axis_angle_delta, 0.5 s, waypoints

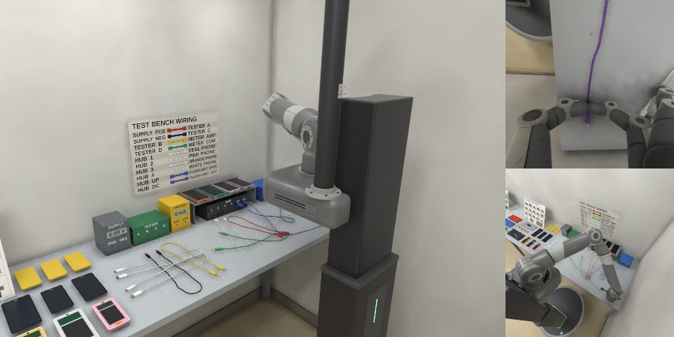R 303 -439 4, 6 0 -100, 100 1 6, 0, tips 0 -14 157, 30 114 165, 0 7 159, -30 111 167. Base. Camera -559 854 721, 71 -64 -30, -67 -74 1

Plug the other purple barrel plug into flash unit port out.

position: -0.1 0.0 2.9; rotation: -0.13 0.95 0.27 0.4; thumb: 0.0 0.2 0.0; index: 0.0 -0.9 0.6; middle: 0.0 -0.2 -0.1; ring: 0.0 -0.6 0.4
base: 0.0 0.0 0.0
